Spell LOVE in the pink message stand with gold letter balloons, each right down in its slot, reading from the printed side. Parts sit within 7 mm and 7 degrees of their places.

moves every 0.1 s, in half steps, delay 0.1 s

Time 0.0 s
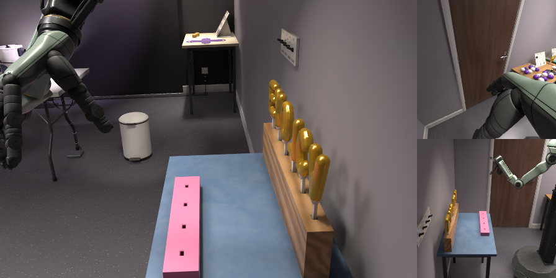C524 R441552374536587465428503431115t519487648i527625649m505626650r484626645e381561445

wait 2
Ri501500500m501500500r500488501
Ri502500500m502500500r500451492
Ri503500500m502500500r502430465
Rm502500500r503439437
Rr504471444
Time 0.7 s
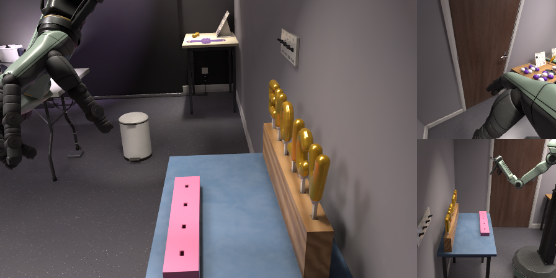C524 R441552374536587465428503431115t519487648i530625649m507626650r483564625e381561445

hold
Rr500500491
hold
B503500499
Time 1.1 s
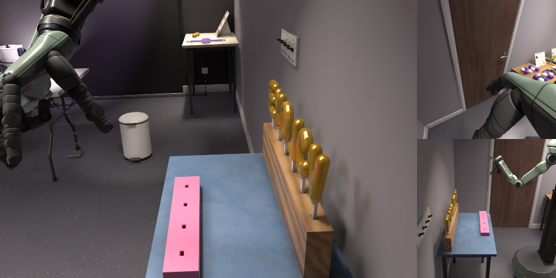C524 R441553374536587465428503431115t519487647i530625649m508626650r487548580e381561445

B510500495
B519500489
B528500483
B537499478
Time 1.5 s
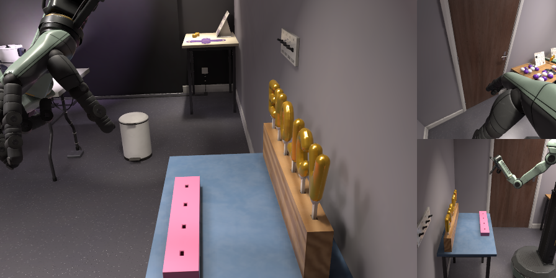C524 R444552371536586465426503433115t519487647i530625649m508626650r487548580e388561443

B544499474
B550499472
R501500497 B555498470
B558498467
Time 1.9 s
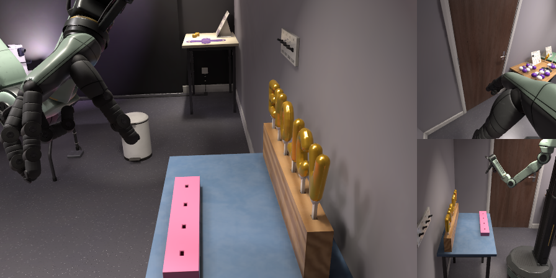C524 R456552359533586462421503439115t519487647i530625649m508626650r487548580e406561434

R502502499 B559498467
B560498467
B558498468
B555498470
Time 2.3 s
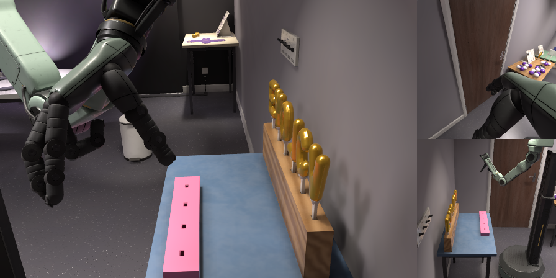C524 R469553343528587459415503447115t519487647i530625649m508626650r487548580e428561423

B550499473
B544499476
B537499479
B528499484
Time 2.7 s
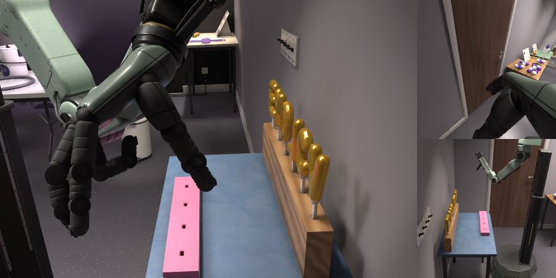C524 R479553329525587457411503455115t519487647i530625649m508626650r487548580e443561413

R497498502 B519500490
B510500495
hold
hold
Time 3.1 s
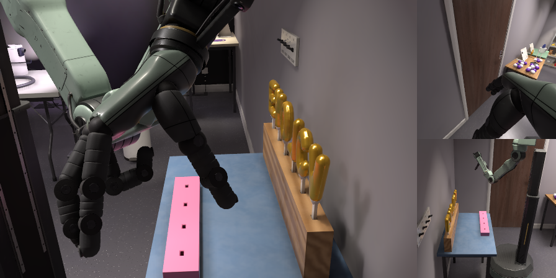C524 R483553324524587456410503457115t519487647i530625649m508626650r487548580e448561410

hold
hold
hold
hold
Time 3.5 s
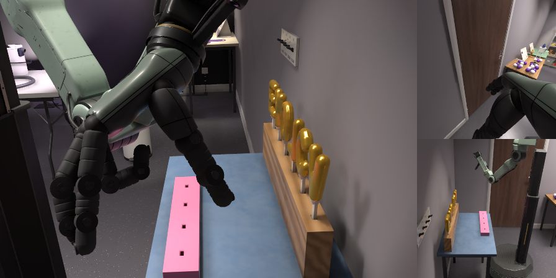C524 R482553324524587456410503457115t519487647i530625649m508626650r487548580e447561410

hold
R499498503500498500500i500499500
R502500508500492507500t500504501i500494501m500496500
R509502518499482517500t500507501i500491501m500493500
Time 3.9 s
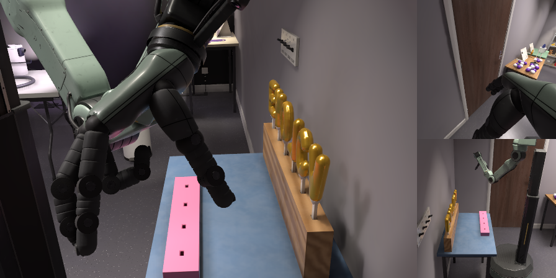C524 R482552324524587456410502456115t519487647i530624649m508626650r487548580e447562411

R519504544498472527500t500510501i500489500m500490500
R530504573498462532500t500510500i500489500m500489500
R535508593497460534500t500510500i500489500m500489500
R537508601497462534500t500511500i500490500m500489500
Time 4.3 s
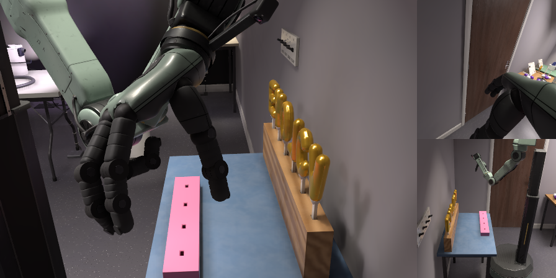C524 R486554336515590460425484436094t520499649i530610650m508614650r487548580e447568422

R541510604498464532500t500511500i500489500m500489500
R541512604499466529500t500511500i500489500m500489500
R540512602499470526500t500511500i501489500m500489500
R538510603499472526500t500510500i500495500m500489500
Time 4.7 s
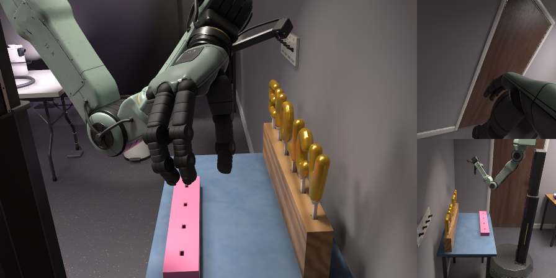C524 R494556359504592460450467420067t520512649i530596650m508600650r487548580e446573437

R539510605499472526500t500509500i500495500m500495500
R541510604500472523500t500502500m500495500
R541512604502474522500t500502500
R541512604500474523500i500498500r500500499
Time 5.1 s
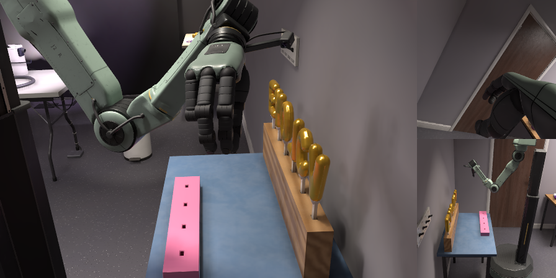C524 R503558382495591458475459412051t520520649i530590650m508591650r487548580e446575449

R541512604499474522500t500508499i500496499m500496499r500500497
R539512605501474521500t500502500i501500500m501500500r499500500
R539512605502474522500i500501500m500501500r500500501
R541512604500474523500
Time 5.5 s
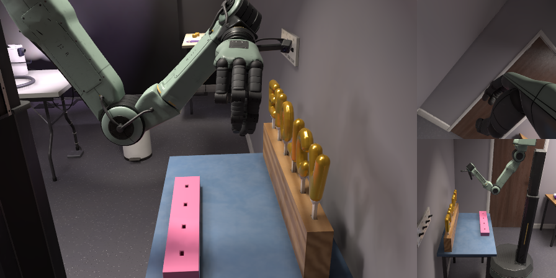C524 R511560405488589456501455410045t520525648i531588650m508589650r486548579e446576459

R541512604500476523500
R540510606502476522500
R540510606502474522500
R539510605501474521500
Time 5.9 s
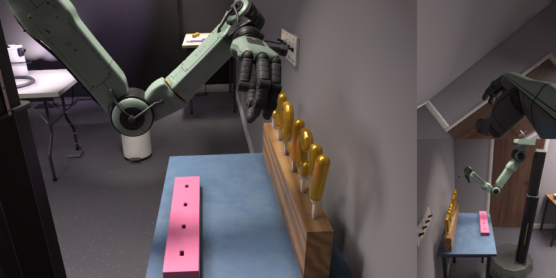C524 R519562428481586452525457413047t520523649i530589650m508590650r487548580e449573469

R539510605501474521500
R539512605500474523500
R539510605500472523500
R538510606500472523500
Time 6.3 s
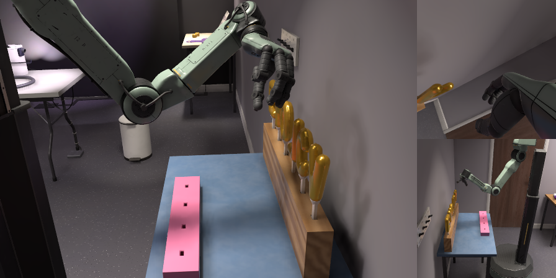C524 R527565451477581446549462422047t520523649i530589650m508590650r487548580e452569480

R538510606501472525500
R538510606502470527500
R538510606501466529500
R537510604501462529500
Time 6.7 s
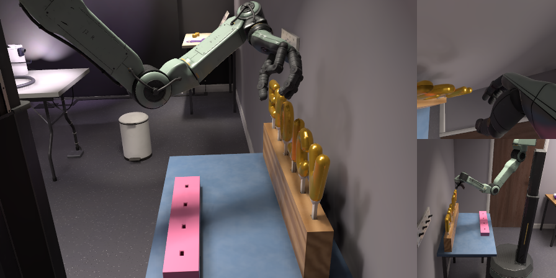C524 R535567474473575440572474436047t520523649i530589650m508590650r487548580e457562491

R533510599501460532500
R529508587502460534500
R522506559500468528500
R511504531502478520500
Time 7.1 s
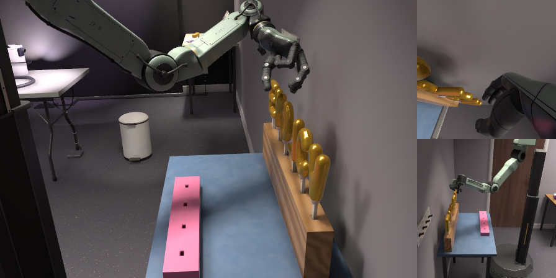C524 R542568494474567431591494460047t520523649i530589650m508590650r487548580e460555499

R506502510503488510500
hold
hold
hold
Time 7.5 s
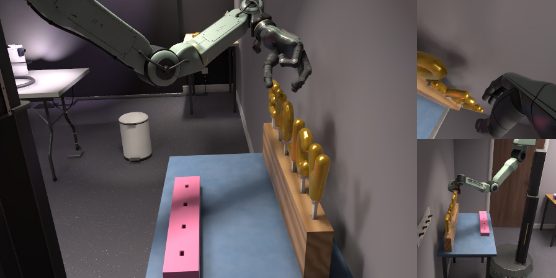C524 R543568496475566429594500467047t520523649i530589650m508590650r487548580e460555500

R509516499
R521536497
R536558495
R547572493
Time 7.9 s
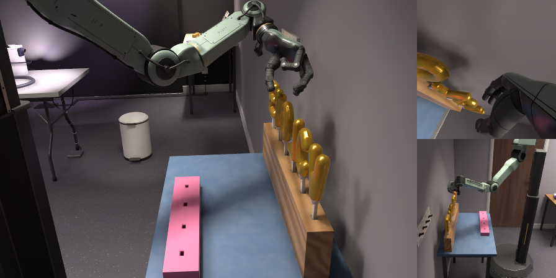C524 R546574496475566429594500467048t520523649i530589650m508590650r487548580e462553499

R548574495
R541566494502498499500
R521550488
R505534481502498499500
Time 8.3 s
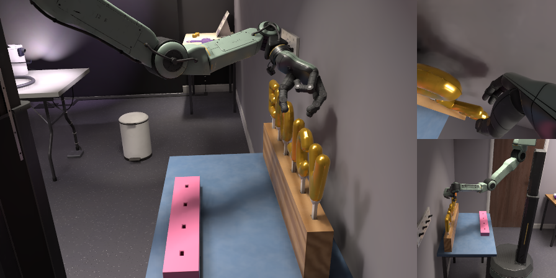C524 R555589494474566429594501466048t520523649i530589650m508590650r487548580e466549499

R499518487
hold
R500500500
hold
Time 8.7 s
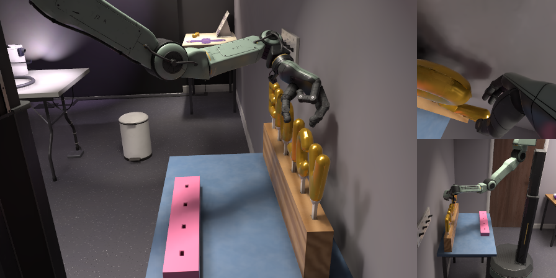C524 R555592492475566429594501467048t520523649i530589650m508590650r487548580e466550497

R499502498t500502500i500499500m500498500
R496510489t500505500i500495500m500495500
R493518476
R491524470t500505500i500495500m500495500
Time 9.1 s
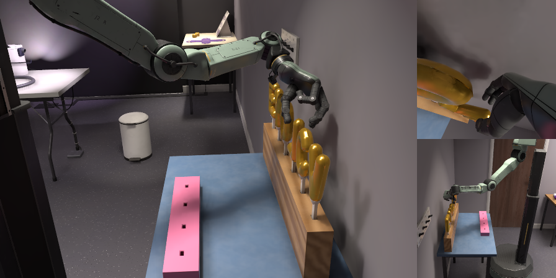C524 R555594491475566429594501467042t520526649i530587650m508587650r487548580e464553496

R491524473t500504500i500495500m500495500
R495514484t500504500i500495500m500495500
Rt500504500i500495500m500495500
Rt500504500i500495500m500495500
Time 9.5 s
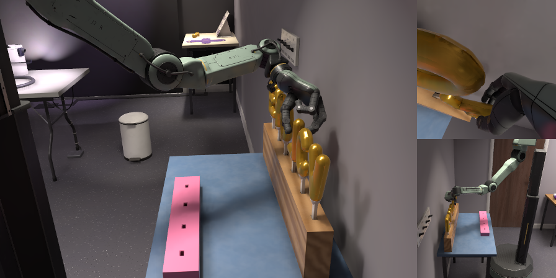C524 R554598486475566429594501467031t520531649i530580650m508581650r487548580e463556493

Rt499500500i500498500m500495500
R500498500500502500500i500500499m500495500
Rt500503500i500498500m501500500
R500500500t501514497i500494499m500497498r500500498
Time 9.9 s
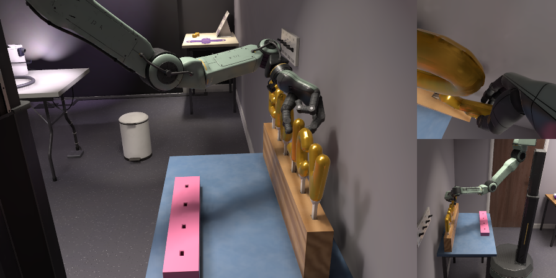C524 R554598486474566430594501466028t519530649i531579650m508576650r487548580e463555493

Rt502522494i499490498m500493497r500500496
R500498500t501520494
R500484500i498489497m499491497r500500496
R500468500t501519495i498488497r500500497
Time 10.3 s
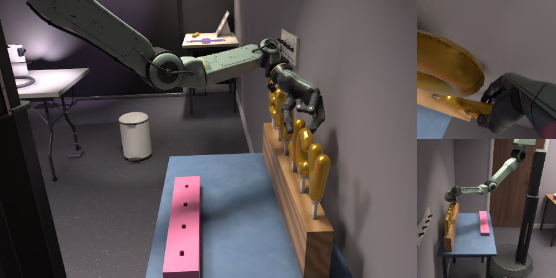C524 R554597486474566430594501466025t520534649i531578650m508577650r487548576e463555493

R500458500r500500497
R497458499t502520494m500490496r500500497
R491466501500498500500t502521494i499488496r500501497
R483478503498494501500r500501497
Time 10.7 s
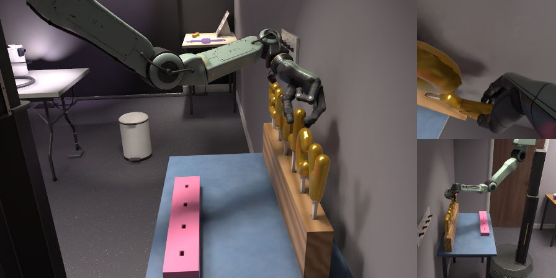C524 R553589486475567430594501467025t520533649i531578650m508576650r487549572e462556493

R473494505498482501500t502523493i498487496r500501497
R464506505500472500500m499490496r500501497
R457510507500464500500t503525493i498486496m499489496
R456510508500460500500t503526492m500488495r499502499
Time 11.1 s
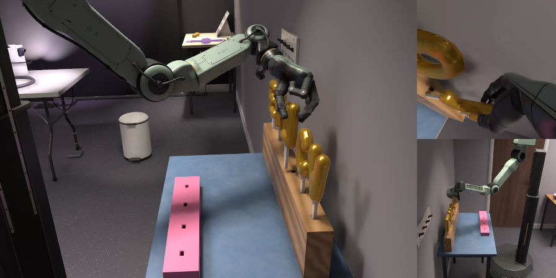C524 R548588487486567427598501482024t519534649i530578650m508576650r487550568e450567489

R453514507500454500500r499502499
R453516507500450500500
R450516509500446500500
R446516511500444500500
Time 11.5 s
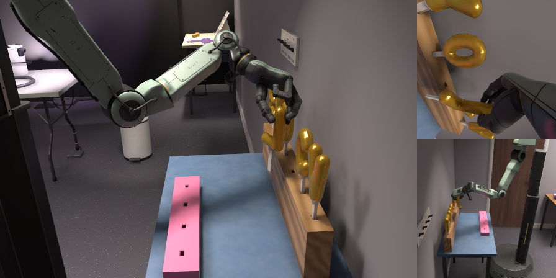C524 R538590490514567427598500519024t519534649i531578650m509576650r486552567e430580479

R445518510500444500500
R444518512500442500500
R446518516502442499500
R446518516502444499500
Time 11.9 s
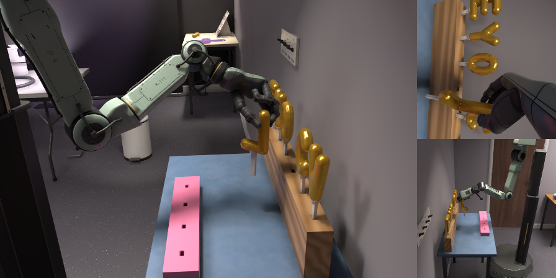C524 R528594493544566440580500559024t519534649i531578650m509576650r486552567e410587465

R448518517500444500500
R451516520501448502500
R454514521503450501500
R457514518502454499500
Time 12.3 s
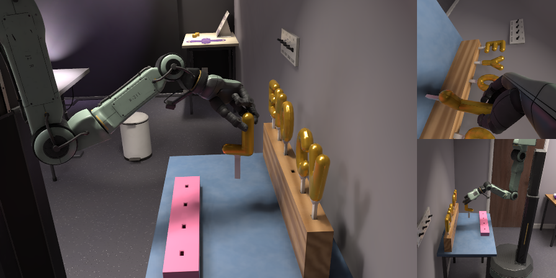C524 R517597498565566463550500587024t519534649i531578650m509576650r486552567e394589457

R459514517500456500500
R462514518501456502500
R463514520501456502500t504526492i498485495
R461512521501456502500
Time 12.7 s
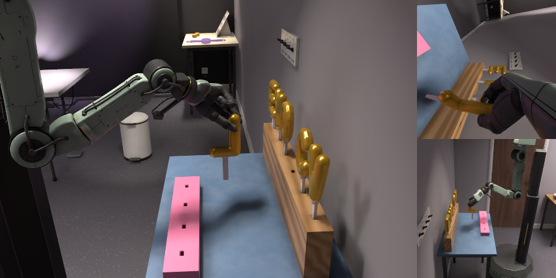C524 R508599504574566487518499598024t519534649i531578650m509576650r486552567e387588455

R457514521501452502500
R455514522502448499500
R454514525502446499500
R453516526501442502500
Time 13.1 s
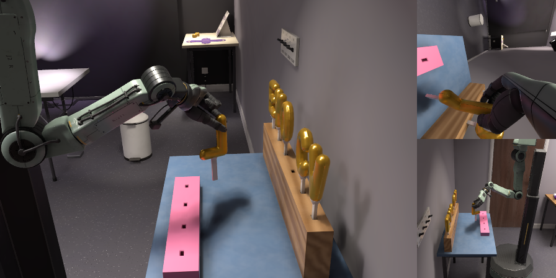C524 R498601510575564515481499598024t520534649i532577650m509576650r486552567e385588456

R454514525501440502500
R458514523500442500500
R458514523500442500500
R458514523499440503500
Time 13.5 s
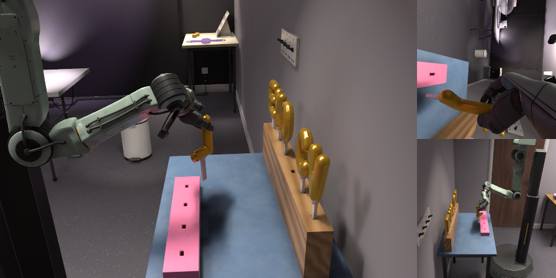C524 R487604516562563546441499581024t520534649i532577650m509576650r486552567e392588457

R459514522499442503500
R461514524498442501500
R462516523500450500500
R469516518499460503500
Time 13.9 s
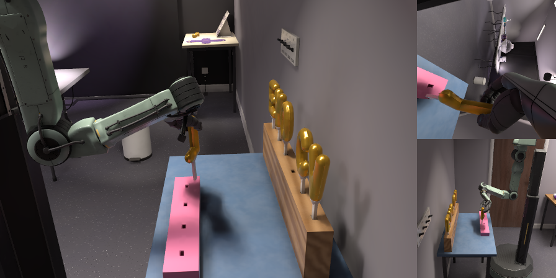C524 R477606523538563568413501549024t520534649i532577650m509576650r486552567e402588459

R478518513499472503500t505526492
R485524509498486501500
R491522505
R497512502
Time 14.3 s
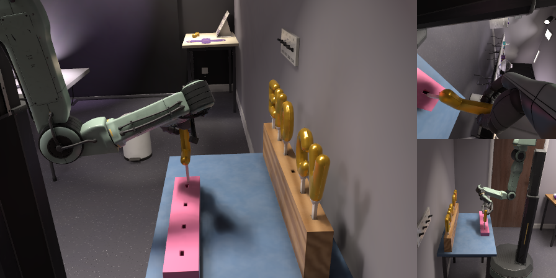C524 R472611526526563573406500533024t521533649i532577650m509576649r486552567e404588459

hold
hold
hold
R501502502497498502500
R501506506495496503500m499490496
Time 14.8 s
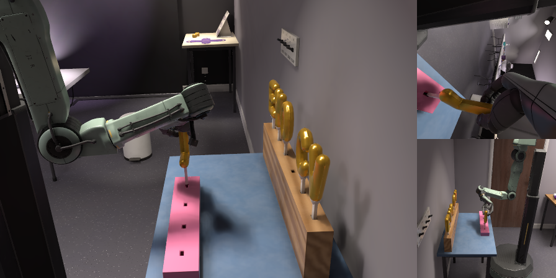C524 R471612526526564573406500533024t521533649i532577650m509576649r486552567e405588460

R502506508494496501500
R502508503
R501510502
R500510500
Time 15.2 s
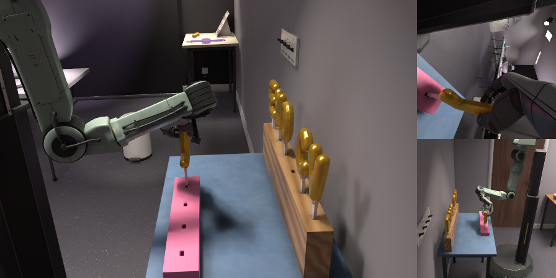C524 R472614527523566571405500531024t521533649i532577650m509576649r486552567e407588460

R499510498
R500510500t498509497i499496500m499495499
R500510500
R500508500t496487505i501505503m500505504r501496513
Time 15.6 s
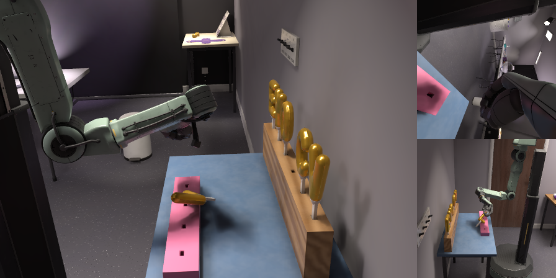C524 R472616527524566571405500531000t523554644i530567648m507565646r486552567e406588460

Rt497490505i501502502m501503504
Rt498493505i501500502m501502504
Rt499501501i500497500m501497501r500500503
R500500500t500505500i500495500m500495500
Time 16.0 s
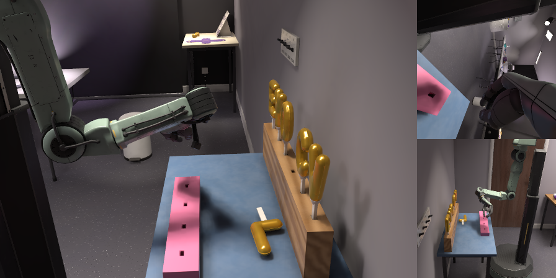C524 R472617527524566571405500531005t519544649i531569650m508567650r487548580e406588460

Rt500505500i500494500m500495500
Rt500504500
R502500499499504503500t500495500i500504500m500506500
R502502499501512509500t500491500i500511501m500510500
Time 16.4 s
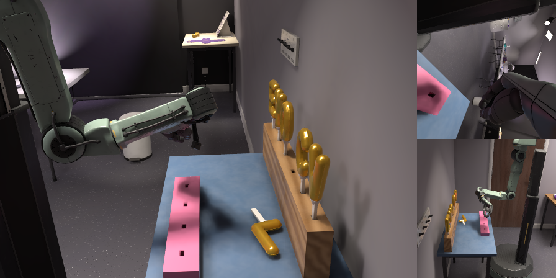C524 R472617527524566571405500532000t519549649i531563650m508563650r487548580e406588460

R506504494503524517500t500488500i500515501m500513500
R512508488504536526500t500488500i500512500m500512500
R519512482504544530500t500490500i500508499m500509500
R525516476503548533500t500494500i500504499
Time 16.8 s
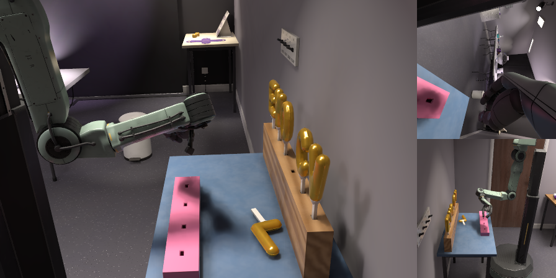C524 R474618525528569567415485551023t519536649i531578651m508577650r487548580e402588459

R529520471503550533500
R536522467503550533500
R541524464503550533500
R545528462503548533500
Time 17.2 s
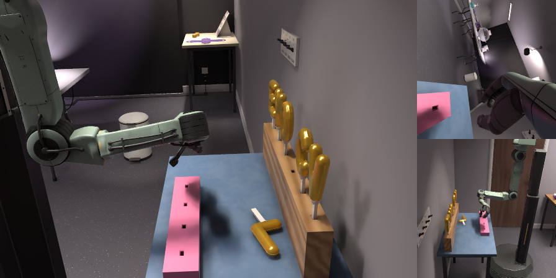C524 R481623518532576557446465577030t519532649i531581650m508581650r487548580e398589458

R547530458503548533500
R550532456503550533500
R550532456503550533500
R550532456502550531500
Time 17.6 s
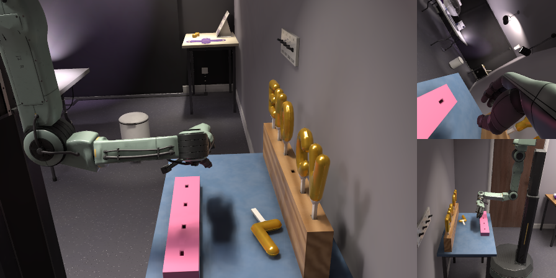C524 R492630508530582548488453588030t519532649i531581650m508581650r487548580e398589458

R552532455502550531500
R555532455501550532500
R555532455502548534500
R554532454503548533500
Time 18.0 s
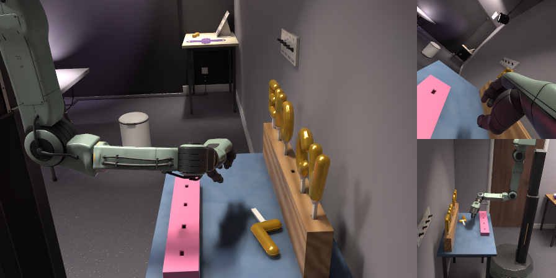C524 R503638498524588540533454582030t519532649i531581650m508581650r487548580e400588457

R553530452501550532500
R553528452501550532500
R552528455501548532500
R554528454501548532500
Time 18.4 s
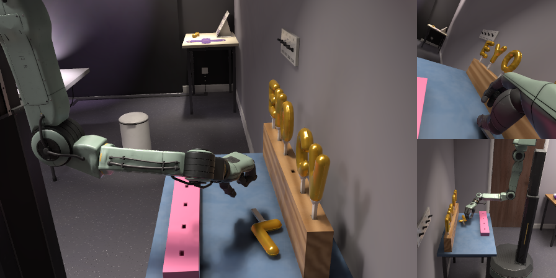C524 R514645487514592535571466562030t519532649i531581650m508581650r487548580e406588456

R554528454501546529500
R550530456500542528500
R542532465499534522500
R527534484499518510500
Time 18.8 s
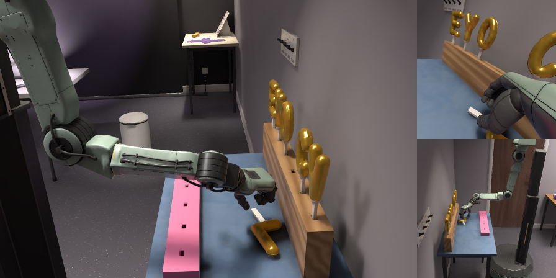C524 R525651478504594535593484534030t519532649i531581650m508581650r487548580e414587455

R513528499498506504500
R504514502498502501500
hold
hold
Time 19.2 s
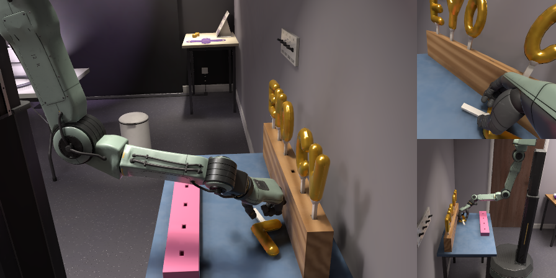C524 R528656477502594534595487529030t519532649i531581650m508581650r487548580e417586455

hold
R501514506t500505500i500497500m500496500
R503530512t500507500i500495500m500494500
R501534513i500495500
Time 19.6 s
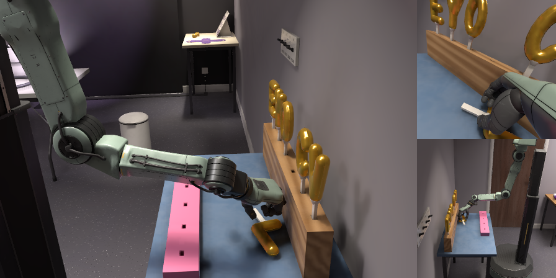C524 R528658478502594534595487529026t519534649i531580650m508579650r487548580e418586455

R502530511497500499500t500505500i500495500m500494500
R500520507t500504500i500495500m500494500
R499506503t500504500i500495500m500494500
Rt500500499i500494500m500499500
